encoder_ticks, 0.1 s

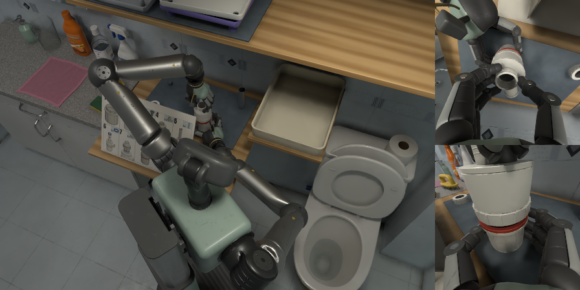R joints 55 -12 -94 93 2 -35 147, 331 446 46, 24 95 -21, 97 -25 1, 61, tips 0 -44 145, 23 38 147, 0 35 146, -23 34 146. L joints 23 133 -12 132 -68 35 76, 327 456 155, 8 3 -100, -63 78 -3, 35, tips 0 25 145, 23 -18 145, 0 -27 147, -23 -17 145. Torso joints 594. Base. Camera -128 -430 1339, 28 48 -83, 83 -56 -4
2679,1906,974,3112,2072,1654,3722,61,0,-44,145,23,38,147,0,35,146,-23,34,146,2306,3566,1914,3546,1271,2443,2913,35,0,25,145,23,-18,145,0,-27,147,-23,-17,145,594,0,0,2048

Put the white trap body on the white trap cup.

2679,1907,974,3111,2073,1656,3722,45,0,-15,139,23,19,144,0,19,143,-23,19,143,2314,3572,1890,3535,1293,2460,2588,20,0,17,143,23,-18,145,0,-14,143,-23,-17,145,594,0,0,2048
